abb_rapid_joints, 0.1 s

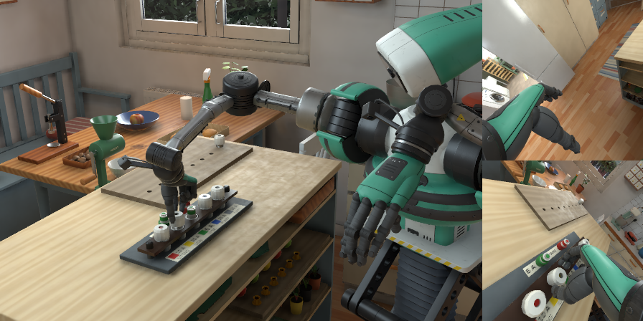R joints 121 68 -125 95 -93 113 -19, 403 -462 86, 0 0 -100, -75 -66 0, 43, tips 15 17 124, 24 76 125, 6 75 125, -10 40 66, -21 39 59. L joints 108 58 -68 122 79 -97 60, 443 171 298, 0 0 -100, -100 0 0, 96, tips 15 12 123, 21 -106 124, 4 -106 125, -13 -107 122, -28 -104 102. Torso joints 266. Base. Camera 1086 639 747, -59 -72 -38, -77 64 -2
T_ROB_R: MoveAbsJ [121.2,68.2,-125.2,95.3,-93.3,113.2,-19.2], vmax, fine, tool0;
T_ROB_R: g_MoveTo 43.1;
T_ROB_R: Set_thumb [15.3,17.4,124.0];
T_ROB_R: Set_index [24.0,75.7,125.1];
T_ROB_R: Set_middle [6.3,75.2,124.8];
T_ROB_R: Set_ring [-9.7,40.4,65.6];
T_ROB_R: Set_little [-21.4,38.8,59.3];
T_ROB_L: MoveAbsJ [108.0,58.2,-68.1,121.7,79.3,-97.0,60.4], vmax, fine, tool0;
T_ROB_L: g_MoveTo 96.0;
T_ROB_L: Set_thumb [15.1,12.0,123.1];
T_ROB_L: Set_index [21.1,-105.7,124.2];
T_ROB_L: Set_middle [4.0,-106.2,125.3];
T_ROB_L: Set_ring [-12.5,-106.9,121.5];
T_ROB_L: Set_little [-28.1,-104.4,102.2];
Set_torso [265.7];
Set_base [0.0,0.0,0.0];

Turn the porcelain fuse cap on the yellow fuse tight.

T_ROB_R: MoveAbsJ [124.1,74.7,-126.0,107.4,-108.0,109.5,-38.7], vmax, fine, tool0;
T_ROB_R: g_MoveTo 43.0;
T_ROB_R: Set_thumb [15.7,17.6,124.0];
T_ROB_R: Set_index [24.0,75.6,125.2];
T_ROB_R: Set_middle [6.3,74.7,124.9];
T_ROB_R: Set_ring [-9.8,40.4,65.7];
T_ROB_R: Set_little [-21.1,38.9,59.3];
T_ROB_L: MoveAbsJ [108.0,58.2,-68.2,121.7,79.3,-97.0,60.4], vmax, fine, tool0;
Set_base [-0.2,0.1,0.0];
